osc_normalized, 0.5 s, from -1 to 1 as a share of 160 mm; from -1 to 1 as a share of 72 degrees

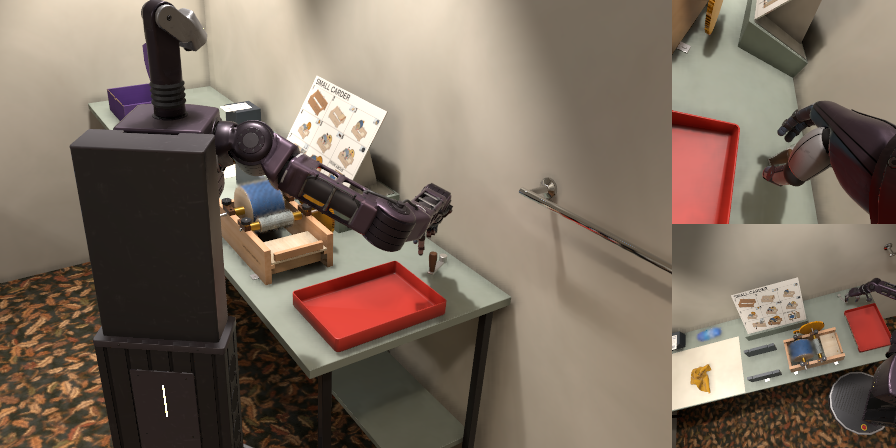R 329 -526 102, 0 0 -100, 100 9 0, 42, tips 12 12 105, 20 66 105, 5 67 105, -8 34 55, -18 33 50. Base. Camera -1206 -428 963, 88 7 -47, 8 -100 1

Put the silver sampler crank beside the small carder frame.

[0.233, -0.241, -0.111, 0.000, 0.000, 0.000, -0.14, 0.000, -0.007, 0.000, 0.000, 0.008, 0.000, 0.000, 0.006, 0.000, 0.000, 0.000, 0.000, 0.000, 0.000, 0.000, 0.000, 0.000, 0.000]
